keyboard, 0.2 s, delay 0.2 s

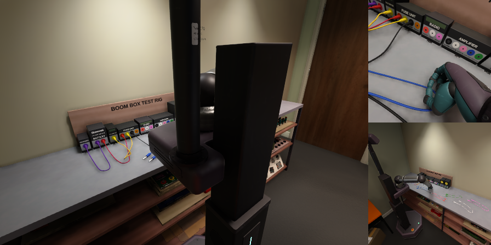R -85 520 972, -24 94 -24, -71 0 70, 0, tips 18 36 105, 20 50 106, 6 43 67, -10 40 60, -21 40 54. Base. Camera 515, -1 38 92, 100 3 0

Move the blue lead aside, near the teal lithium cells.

> r19 s1 e1 thumb 1 1 -1 index 1 -1 -1 middle 0 1 0 ring 0 1 -1 little 0 1 -1
